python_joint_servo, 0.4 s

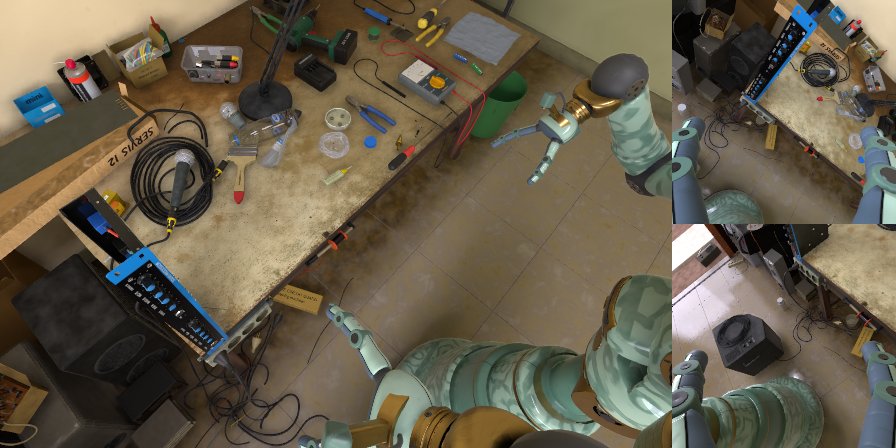R joints 18 40 5 135 87 -90 91, 318 -128 397, 29 74 -61, 79 -55 -28, 83, tips 0 -49 96, 0 49 97. L joints 74 94 -28 129 -95 86 -18, 329 324 569, 75 9 -66, 42 -83 37, 83, tips 0 50 96, 0 -49 97. Torso joints 438. Camera 303 356 892, 28 -38 -88, -77 -63 3
right.servo_j([0.309, 0.695, 0.091, 2.362, 1.516, -1.571, 1.581])
right.gripper.move(0.083)
right.move_thumb(0.000, -0.049, 0.096)
right.move_index(0.000, 0.049, 0.097)
left.servo_j([1.295, 1.640, -0.489, 2.259, -1.651, 1.508, -0.316])
left.gripper.move(0.083)
left.move_thumb(0.000, 0.050, 0.096)
left.move_index(0.000, -0.049, 0.097)
torso.move(0.438)

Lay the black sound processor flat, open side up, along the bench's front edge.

right.servo_j([0.316, 0.724, 0.081, 2.363, 1.531, -1.547, 1.589])
left.servo_j([1.248, 1.635, -0.432, 2.254, -1.648, 1.516, -0.316])
torso.move(0.431)
